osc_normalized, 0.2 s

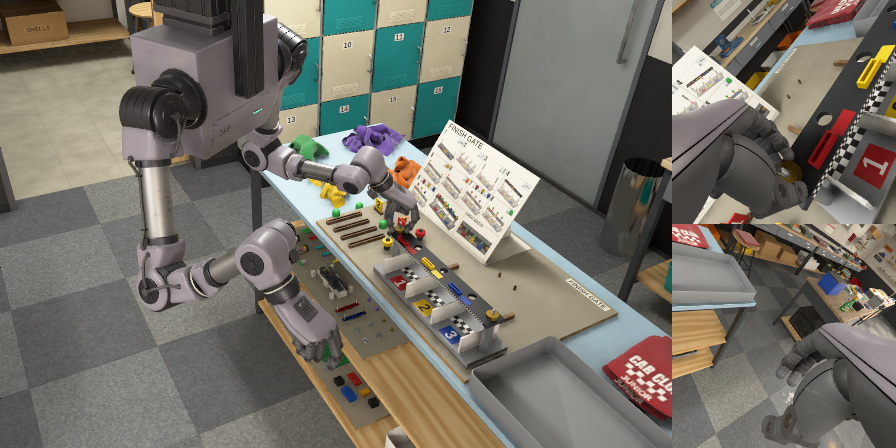R 481 -331 324, 0 0 -100, 100 0 0, 43, tips 15 18 124, 23 76 125, 5 76 125, -11 40 65, -27 38 59. L 349 349 161, 1 -1 -100, -85 -53 0, 25, tips 20 -26 124, 22 -66 125, 5 -67 126, -12 -41 57, -27 -39 53. Base. Camera 907 -1070 1203, -39 73 -57, 87 50 4

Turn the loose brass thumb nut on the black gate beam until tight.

[0.000, 0.000, 0.000, 0.000, 0.000, 0.000, 0.12, 0.000, 0.000, 0.000, 0.000, 0.000, 0.000, 0.000, 0.000, 0.000, 0.000, 0.000, 0.000, 0.000, 0.000, 0.000, -0.004, -0.001, 0.000, 0.002, 0.006, 0.200, 0.36, -0.003, 0.023, -0.004, 0.001, -0.015, 0.000, 0.000, -0.014, -0.003, 0.000, 0.000, 0.000, 0.000, 0.000, 0.000, 0.000, 0.000, 0.000]
